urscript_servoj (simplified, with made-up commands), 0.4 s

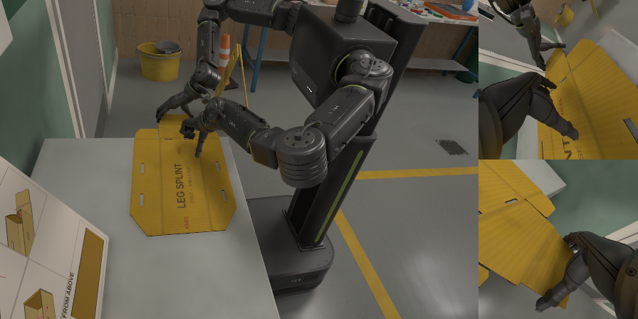R joints 90 41 -125 117 29 -63 107, 486 -151 786, 1 0 -100, 100 -7 1, 81, tips 12 -23 96, 18 100 98, 4 99 100, -10 98 98, -23 92 83. L joints 77 42 -101 117 50 -42 6, 462 41 834, 30 8 -95, -21 98 2, 61, tips 13 11 103, 13 -89 104, 5 -37 62, -8 -34 56, -18 -33 50. Torso joints 679. Base. Camera 607 810 1460, -29 -71 -65, -96 25 15
right: servoj([1.5661, 0.7170, -2.1861, 2.0382, 0.5017, -1.0987, 1.8626])
right: rq_move(0)
right: set_thumb([0.012, -0.023, 0.096])
right: set_index([0.018, 0.100, 0.098])
right: set_middle([0.004, 0.099, 0.100])
right: set_ring([-0.010, 0.098, 0.098])
right: set_little([-0.023, 0.092, 0.083])
left: servoj([1.3491, 0.7325, -1.7574, 2.0412, 0.8775, -0.7365, 0.0998])
left: rq_move(62)
left: set_thumb([0.013, 0.011, 0.103])
left: set_index([0.013, -0.089, 0.104])
left: set_middle([0.005, -0.037, 0.062])
left: set_ring([-0.008, -0.034, 0.056])
left: set_little([-0.018, -0.033, 0.050])
set_torso([0.679])
set_base([0.000, 0.000, 0.0000])

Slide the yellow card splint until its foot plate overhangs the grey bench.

right: servoj([1.5476, 0.8756, -2.1580, 2.0503, 0.4783, -1.0188, 1.7326])
right: set_thumb([0.012, -0.022, 0.097])
right: set_index([0.018, 0.094, 0.101])
right: set_middle([0.004, 0.099, 0.099])
right: set_ring([-0.010, 0.097, 0.099])
right: set_little([-0.024, 0.093, 0.082])
left: servoj([1.3113, 0.6855, -1.7521, 2.0213, 0.8189, -0.7505, 0.1435])
left: rq_move(63)
left: set_thumb([0.013, 0.010, 0.103])
left: set_ring([-0.008, -0.034, 0.055])
left: set_little([-0.017, -0.033, 0.050])
set_torso([0.677])
